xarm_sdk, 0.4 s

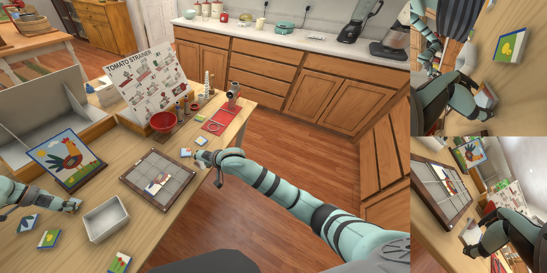R 489 -102 77, 35 0 -94, 67 70 24, 32, tips 13 8 104, 12 68 105, 5 37 53. L 449 404 13, 30 -15 -94, 45 89 0, 31, tips 12 -9 104, 13 -69 105, 5 -37 60. Base. Camera 103 -18 645, 67 -17 -72, -23 -97 1
right.set_servo_cartesian([489.5, -102.0, 76.8, 165.4, 14.2, 132.5])
right.set_gripper_position(335)
right.move_thumb(12.6, 8.1, 104.3)
right.move_index(12.5, 67.6, 105.4)
right.move_middle(5.3, 37.4, 53.2)
left.set_servo_cartesian([448.9, 403.7, 12.8, -179.9, 19.5, 153.4])
left.set_gripper_position(330)
left.move_thumb(12.5, -9.0, 104.5)
left.move_index(12.6, -69.3, 105.4)
left.move_middle(5.1, -36.6, 60.3)
base.move(0.0, 0.0, 0.0)

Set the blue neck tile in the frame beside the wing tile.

right.set_servo_cartesian([489.5, -101.7, 77.1, 165.4, 14.2, 132.5])
right.set_gripper_position(176)
right.move_thumb(13.4, 19.6, 103.4)
right.move_index(13.5, 56.2, 104.4)
right.move_middle(5.3, 37.5, 53.2)
left.set_servo_cartesian([448.9, 403.8, 18.5, -179.9, 19.5, 153.4])
left.set_gripper_position(172)
left.move_thumb(13.5, -20.5, 103.5)
left.move_index(13.6, -57.9, 104.4)
left.move_middle(5.1, -36.6, 56.0)
base.move(0.0, 0.1, 0.0)
